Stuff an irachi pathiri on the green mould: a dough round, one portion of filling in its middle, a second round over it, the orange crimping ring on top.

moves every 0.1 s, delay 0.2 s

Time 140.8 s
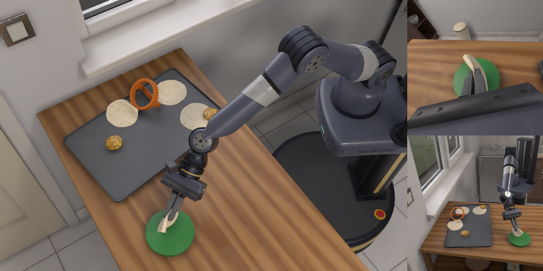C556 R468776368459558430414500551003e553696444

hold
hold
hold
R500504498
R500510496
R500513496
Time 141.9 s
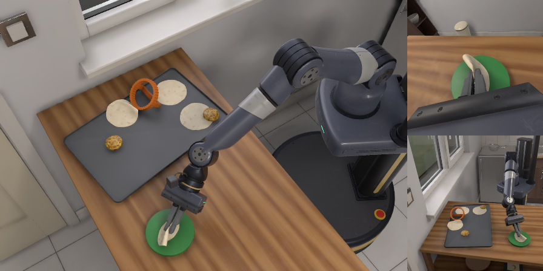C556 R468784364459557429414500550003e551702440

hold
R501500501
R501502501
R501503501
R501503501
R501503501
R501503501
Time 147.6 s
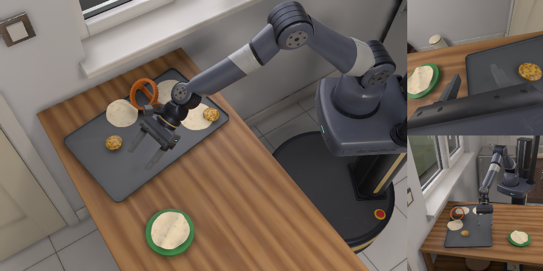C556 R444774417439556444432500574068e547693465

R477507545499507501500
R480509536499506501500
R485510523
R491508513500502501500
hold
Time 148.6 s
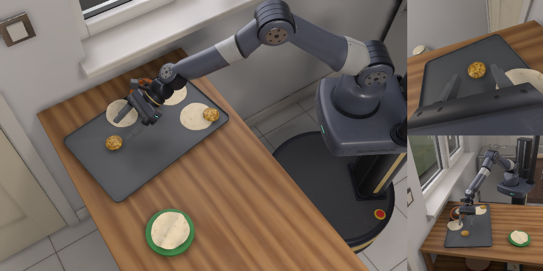C556 R429780444430553453444500583068e539702476

R486514490
R487513491
R489512492
R492511494
R496506497
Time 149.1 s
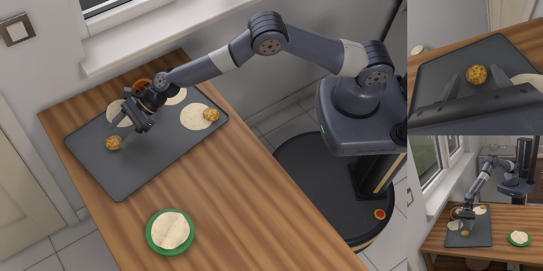C556 R423785440430553453444500583068e535711473

R499502499
hold
hold
R501499501500500500476
hold
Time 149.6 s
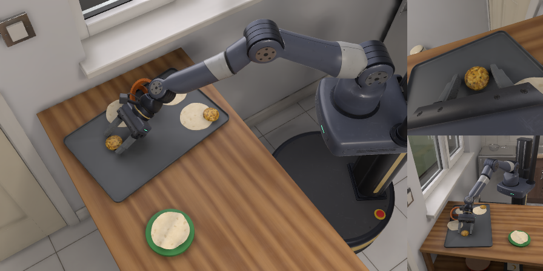C556 R420789438430553452444500583068e533715472

hold
hold
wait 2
R501499501500500500493
hold
hold
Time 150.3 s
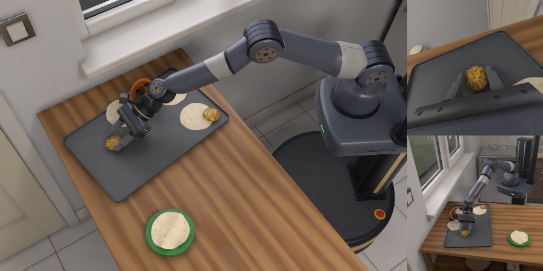C556 R420789438430553453444500583046e533715472

R501497500
hold
hold
hold
R501490501
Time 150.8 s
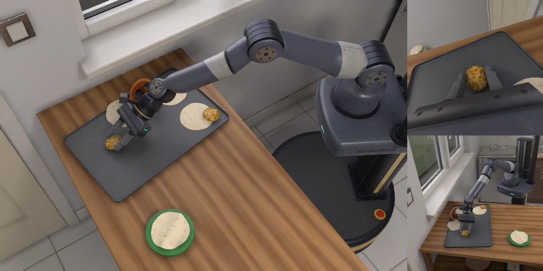C556 R420788438430553453444500583043e533715472

R501481501
R501478501
R501481500
R500488500
hold
hold
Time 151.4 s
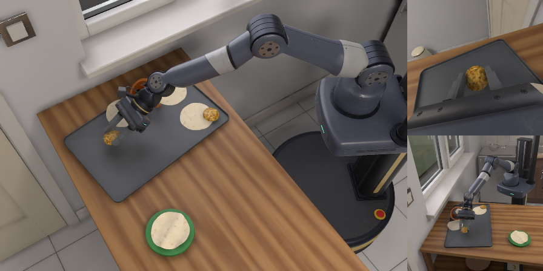C556 R420780438430553453444500583043e535710473

hold
R508493491500499500500
R515488481500497500500
R522488471500494500500
R527491463500492499500
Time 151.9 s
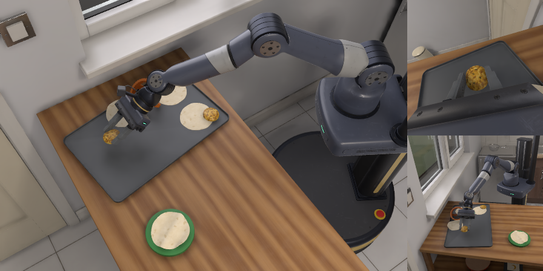C556 R421779436430553452444500583043e536709472

R529493460501492499500
R530494459501492500500
R530495460500492500500
R530496460500492500500
R529497460500492500500
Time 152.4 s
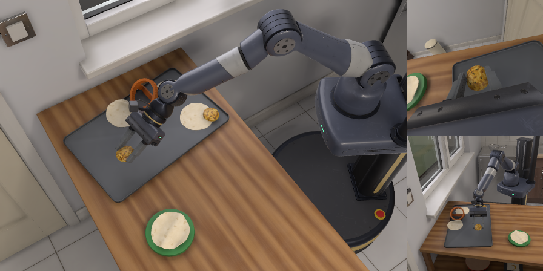C556 R435774416437554444433500574043e542700464

R530497459499492500500
R529497461499492500500
R530499460500492500500
R531500459500492500500
R530500460499492500500
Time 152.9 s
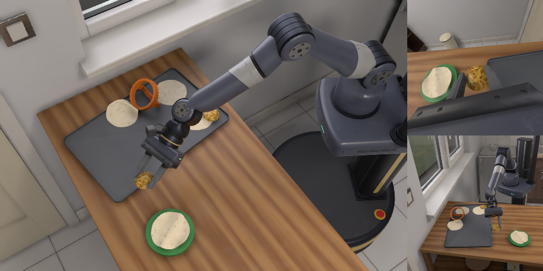C556 R451773394446554435423500564043e548695455

R528502462499493500500
R526505466500493500500
R520507475
R513507485499498500500
R507504493
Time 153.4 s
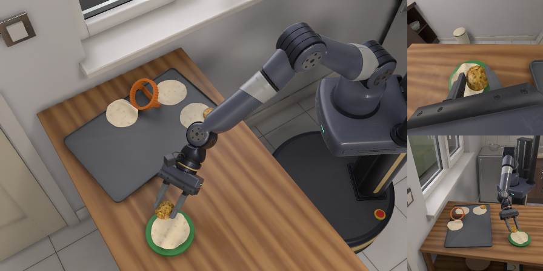C556 R467775371456554428414500552043e553695446

hold
R501499501
hold
R501500501
R499503498
R498506495
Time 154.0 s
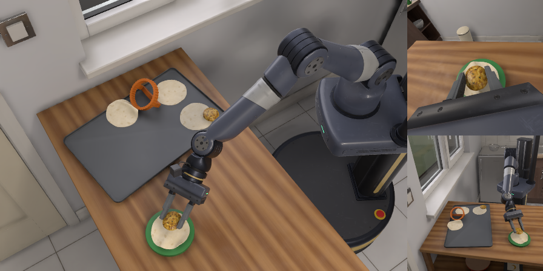C556 R470777367458553427414500550043e553696443

R498509494
R498510496500500501500
R499511498
R500509499
R500505500
